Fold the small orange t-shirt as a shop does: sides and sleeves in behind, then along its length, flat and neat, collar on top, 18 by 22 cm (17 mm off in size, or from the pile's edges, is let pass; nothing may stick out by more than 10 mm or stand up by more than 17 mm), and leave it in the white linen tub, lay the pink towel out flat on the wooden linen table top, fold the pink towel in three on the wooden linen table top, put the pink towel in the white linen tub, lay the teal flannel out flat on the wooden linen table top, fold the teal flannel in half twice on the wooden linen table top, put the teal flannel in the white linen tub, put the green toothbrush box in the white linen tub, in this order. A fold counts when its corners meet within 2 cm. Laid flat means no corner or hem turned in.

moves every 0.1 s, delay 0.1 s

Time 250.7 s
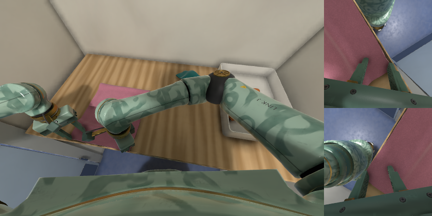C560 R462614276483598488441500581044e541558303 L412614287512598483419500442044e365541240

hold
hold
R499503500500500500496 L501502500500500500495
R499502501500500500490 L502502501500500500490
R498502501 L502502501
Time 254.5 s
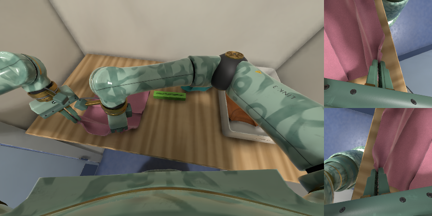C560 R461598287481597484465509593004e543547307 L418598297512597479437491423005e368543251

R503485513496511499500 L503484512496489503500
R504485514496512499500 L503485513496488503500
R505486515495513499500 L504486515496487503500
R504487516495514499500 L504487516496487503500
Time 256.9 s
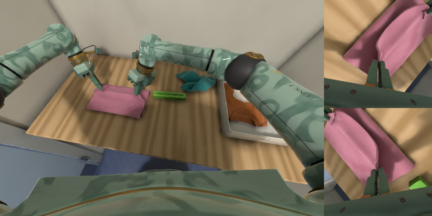C560 R471605333463591482562539568004e556548309 L427604342529591471537461416005e393548288

R502506505500504499500 L501506505501496501500
R501506504 L501506504501497501500
R501505503501503499500 L501506504
R501505503501503499500 L501505503500498501500
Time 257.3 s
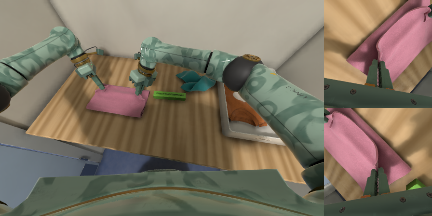C560 R471608335463591483565538565004e555550309 L427607344530592473541462417005e395549289

R501505503500503500500 L501504503500497501500
R501504502500502500500 L500504502501497501500
R501502500 L500502501
hold
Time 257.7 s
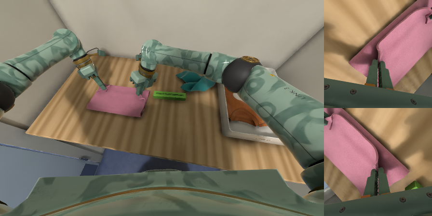C560 R472610336463592485568538563004e555551308 L428609345530592474544463418005e396550289

hold
R500500500
hold
hold
R499497498502501496510 L501498497503499502510
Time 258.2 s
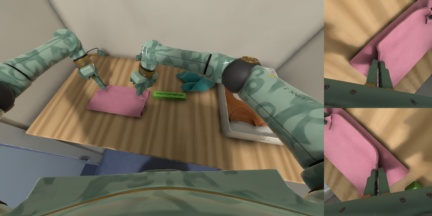C560 R472610336463592485568538563004e555551308 L428609345530592474544463418005e396550289

R497496497504502493522 L502497496506498504521
R495496495505503492500 L503496494507498505500
R495496495506503492512 L504496493507498506512
R495497495505502492500 L505497493507498506500
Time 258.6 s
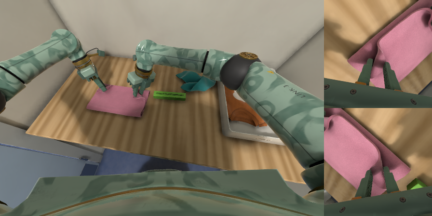C560 R470609335470595490572529563026e552548309 L428608344525595482548471417026e392550286

R494497496505502492510 L505498494508498505510
R494498496505502492500 L504498494508498505500
R495498496505502493500 L503498495507498505500
R498499497503501496500 L502499497504499503500
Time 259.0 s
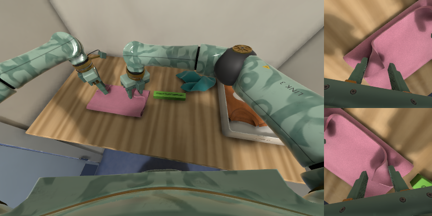C560 R468608333482598499577515562048e546543309 L430608342517598494552485416048e387549281

hold
hold
R500499500 L501499499
hold
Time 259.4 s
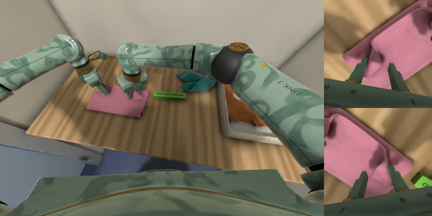C560 R467608333485599502578511562048e544542308 L430608341515599497554490416048e386549280

hold
hold
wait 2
R500501499502500499500 L500501499501499501500
R500503498503500498500 L500502499503499501500
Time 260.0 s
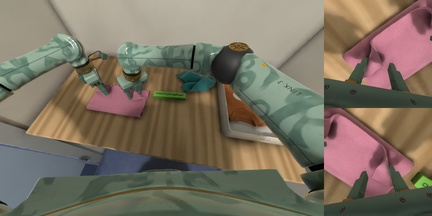C560 R467608333485599502578511562048e544542309 L431607341515599497554490416048e386549280

R500503498504501498500 L500503499504500501500
R500503499504501498505 L500503498505500501505
R501503499505501497500 L500504499506499501500
R501503499505501497500 L499504499506499501500
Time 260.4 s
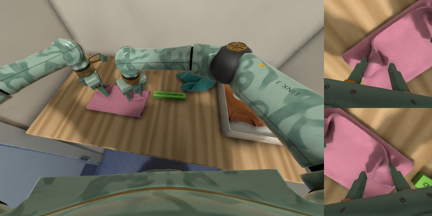C560 R467610332488599508579504562053e543542308 L431609340513599504555496416053e384550278

R501503500506501496500 L500504500507499501500
R501503501507501496505 L500503501507499501505
R501502501507501496500 L499502501507499501500
R503501502506501497500 L499501502507499501500
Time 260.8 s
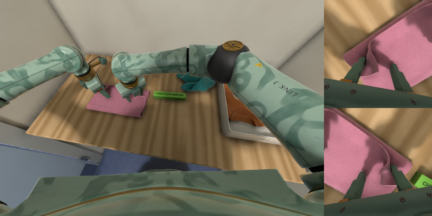C560 R468612333494598517579494560058e541541308 L430611341511598514556506417058e382551275

R508500505504501498500 L495500507505499501500
R514500509 L491499514
R518499513500500499500 L488499518
R519499514 L487499520501500501500
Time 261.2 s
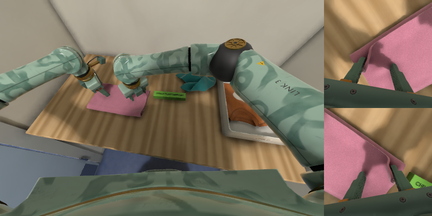C560 R472612336497598522580489559058e542540308 L428611345510598519557510418058e382552274

R518498513501500496500 L488497519503500503500
R516497512502500494500 L489496517504500505500
R515495511502500494500 L490496515504499506500
R514495511502501494500 L491497514504499505500e503496506
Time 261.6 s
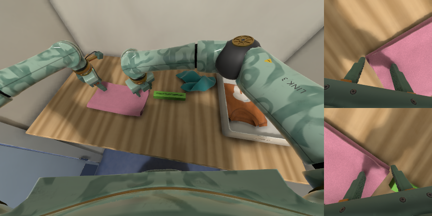C560 R479611341502597523579484559058e546539310 L422610353505597523556516419058e384551277

R514497510 L492497514503500503500
R512498509 L492497512
R511498508 L493497511
R509498507 L494498509
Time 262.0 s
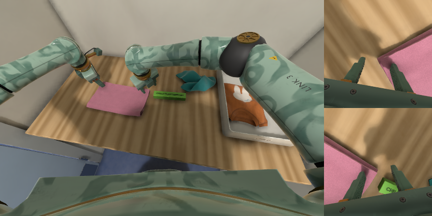C560 R485609346507597525579480558058e547537310 L419609359501597526556520420058e385550279

R508498506 L495499508
R508499506 L495499508
R507499505 L495498507
R506499504 L496499505
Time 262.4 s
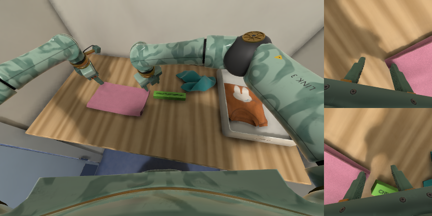C560 R488609349507597525579480558058e550537311 L416608362502597526556520420058e387550281

R504499502 L498499503
L499499501
hold
hold
R500497499 L500497499
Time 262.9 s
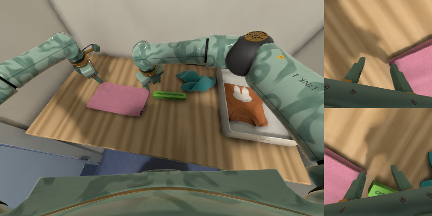C560 R490609350507597525579480558058e552537311 L415608364502597526556520420058e388550282

R500494499 L500494499
R500491499 L501491499
R500491499 L501491499
R499491498 L501491498
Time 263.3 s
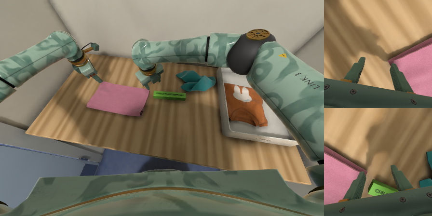C560 R489607349507597525579480558058e552536311 L415606363501597526556521420058e388549282

R498491497 L501491497
R498492497500499499500 L501492497500501500500
R498494497500497499500 L501494496500502501500
R496497495499493500500 L502497493499507501500
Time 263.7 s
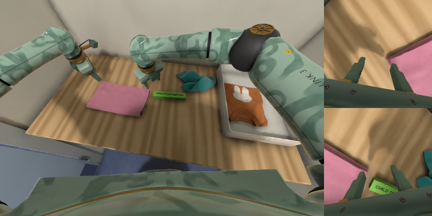C560 R489604349507597525578479559058e552534311 L416603363502597526555521419058e387548282

R494499492498488500500 L503499490499513501500
R492500487498485499500 L503499486498516501500
R489500483498485499500 L503500482498517502500
R487500479498485499500 L503501477498517502500
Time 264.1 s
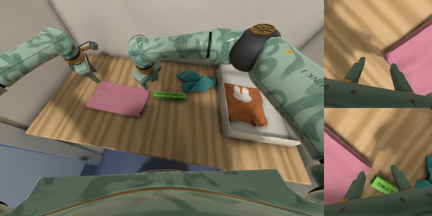C560 R486603345504597524568480571058e552534311 L417602359504597524541520411058e385548280

R486501476498485499500e495498499 L504501473498517501500
R484502474498485499500 L504501471498517501500
R483502472498485499500 L504501469498516501500
R483502472498487499500 L504502469498514501500
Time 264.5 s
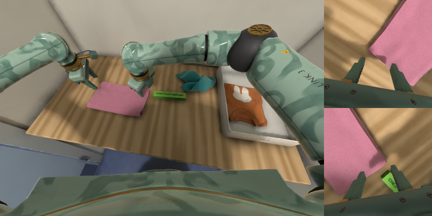C560 R480604336500598521550481585058e550534311 L418603348507598520516519403058e380547274

R484502472498488499500 L503502470498513501500
R485502474498489500500 L503502471498512501500
R485502476498490500500 L503502473499511501500
R487503478498492499500 L503503476499509501500
